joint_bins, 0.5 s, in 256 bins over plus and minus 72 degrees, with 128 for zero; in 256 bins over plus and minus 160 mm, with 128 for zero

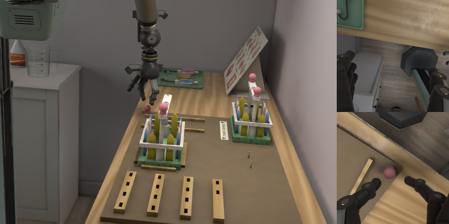R joints 97 -15 -121 83 -59 10 66, 437 128 70, 1 -1 -100, -53 85 -1, 41, tips 0 -30 145, 23 102 129, 0 29 147, -23 103 129. L joints 144 74 -145 121 -82 10 -139, 407 426 228, 0 0 -100, 0 -100 0, 126, tips 0 76 145, 23 -74 147, 0 -74 147, -23 -74 147. Torso joints 801. Base. Camera 451 -1675 631, 4 95 -32, 100 -2 7

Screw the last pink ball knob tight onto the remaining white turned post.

125 129 125 127 130 126 127 55 128 134 128 128 128 128 128 121 128 128 128 128 128 128 128 128 128 128 128 255 128 128 128 128 128 128 128 128 128 128 128 128 128 128 128 128
